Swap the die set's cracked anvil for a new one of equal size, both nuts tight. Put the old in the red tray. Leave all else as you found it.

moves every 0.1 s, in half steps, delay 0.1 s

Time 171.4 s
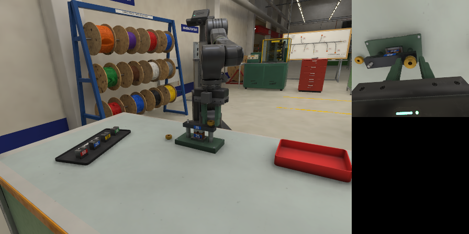C518 R534560416500600500566500425038e554472502

R501498502498620501500
R500498503498620501500
R500498503500620500500
R501498502500614500462
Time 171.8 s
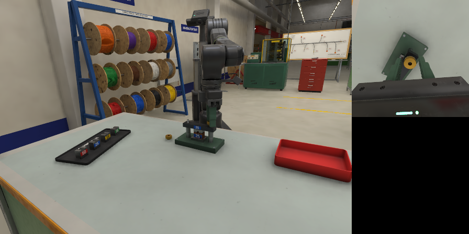C518 R534559416500600500483500401038e554472502

R501500502500572500500
R501500502500526500500
hold
hold
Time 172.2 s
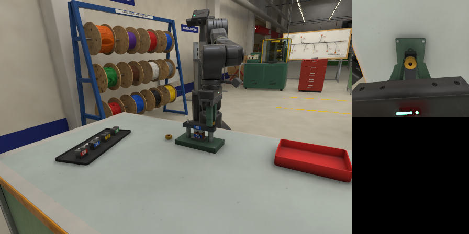C518 R534560416500600500453500412027e554472501

hold
R498498501500490500500
R498498501500450500500
R498498501500406500500
R498498501500382500500
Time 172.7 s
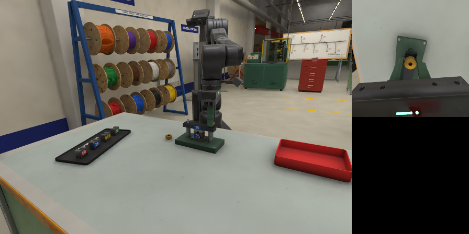C518 R534560416500600500486500401027e554472502

R498498501500378500500
R500498500500378500500
R500498500500376500500
R499498498500376500500
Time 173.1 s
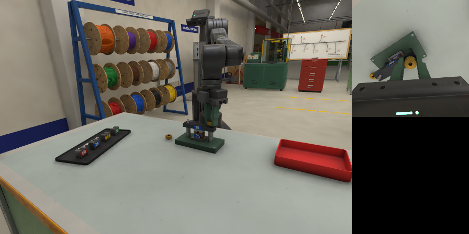C518 R534559416500600500568500427027e554472502

R499498498500378500500
R499498498500378500500
R500498497500376500500
R500498497500376500500
